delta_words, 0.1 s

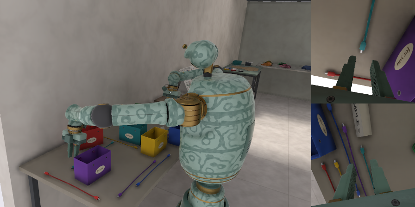R 128 524 1514, -8 99 -13, -85 0 53, 26. L -362 617 996, -7 99 -15, 89 -1 -45, 26. Base. Camera 688, 2 31 95, 100 -6 0

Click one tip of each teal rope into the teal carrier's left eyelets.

R right 3 down 49 near 5 tipaway 0 close 1 L right 0 B500500500
